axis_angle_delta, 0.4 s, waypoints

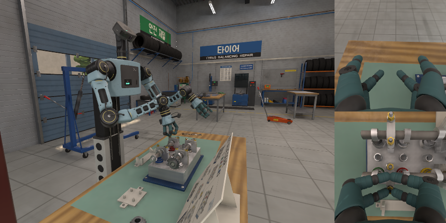R 444 -56 145, 33 1 -94, 2 -100 -1, 0, tips 19 -7 107, 19 6 107, -19 9 109, -19 -10 109. L 592 204 245, 70 3 -71, 2 -100 -2, 112, tips 19 66 131, 19 -66 131, -19 -22 132, -19 23 131. Base. Camera 806 -949 463, -40 90 -17, 91 41 -1

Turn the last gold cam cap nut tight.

right position: 0.1 -0.3 0.0; rotation: -0.08 -0.08 -0.99 5.9; gripper: 0.0; thumb: 0.0 -0.1 0.1; index: 0.0 0.1 0.1; middle: 0.0 -0.2 -0.1; ring: 0.0 0.3 -0.1
left position: 0.0 0.0 0.0; rotation: 0.75 -0.61 -0.27 0.1; thumb: 0.0 0.0 -0.1; index: 0.0 0.0 0.0; middle: 0.0 0.0 0.0; ring: 0.0 0.0 0.0
base: 0.0 0.0 0.0
